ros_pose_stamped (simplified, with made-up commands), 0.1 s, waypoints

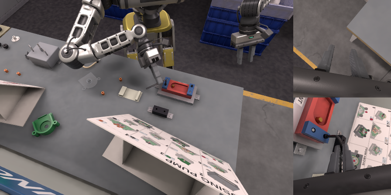R 435 -33 91, 82 25 -51, 48 17 86, 4. L 396 345 101, 40 15 -90, 0 -99 -16, 34. Base. Camera 838 -137 673, -50 6 -86, 16 99 -2
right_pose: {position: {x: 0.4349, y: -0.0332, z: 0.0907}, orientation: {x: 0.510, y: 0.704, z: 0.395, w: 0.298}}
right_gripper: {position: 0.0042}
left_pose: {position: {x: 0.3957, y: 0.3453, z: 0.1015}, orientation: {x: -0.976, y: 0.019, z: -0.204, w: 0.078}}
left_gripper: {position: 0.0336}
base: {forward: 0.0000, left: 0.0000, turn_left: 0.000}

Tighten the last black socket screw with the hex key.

right_pose: {position: {x: 0.4269, y: -0.0332, z: 0.0887}, orientation: {x: 0.590, y: 0.640, z: 0.355, w: 0.341}}
right_gripper: {position: 0.0004}
left_pose: {position: {x: 0.3957, y: 0.3445, z: 0.1014}, orientation: {x: -0.976, y: 0.019, z: -0.204, w: 0.078}}
base: {forward: 0.0003, left: 0.0002, turn_left: 0.001}
